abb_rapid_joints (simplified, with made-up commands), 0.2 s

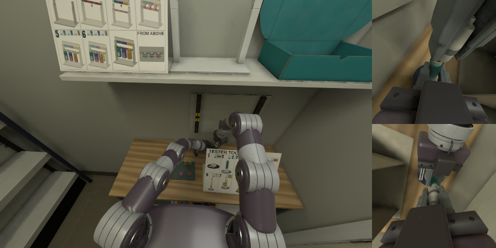R joints 1 53 9 79 0 32 -120, 572 -196 1007, 13 0 -99, 87 48 11, 26. L joints -22 95 2 41 -88 -49 51, 579 -196 930, 15 -87 -47, -98 -18 2, 25. Torso joints 856. Base. Camera 26 3 1736, 71 4 -70, 5 -100 0
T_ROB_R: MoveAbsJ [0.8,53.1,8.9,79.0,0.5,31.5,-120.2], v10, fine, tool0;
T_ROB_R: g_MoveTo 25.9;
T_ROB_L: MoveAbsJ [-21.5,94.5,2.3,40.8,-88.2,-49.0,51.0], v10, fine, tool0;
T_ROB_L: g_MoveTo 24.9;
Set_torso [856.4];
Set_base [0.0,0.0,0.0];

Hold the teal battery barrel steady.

T_ROB_R: MoveAbsJ [-0.1,50.5,11.2,82.7,-2.4,24.2,-116.7], v80, fine, tool0;
T_ROB_R: g_MoveTo 0.0;
T_ROB_L: MoveAbsJ [-21.5,94.7,2.3,40.7,-88.3,-48.9,51.1], v10, fine, tool0;
T_ROB_L: g_MoveTo 0.0;
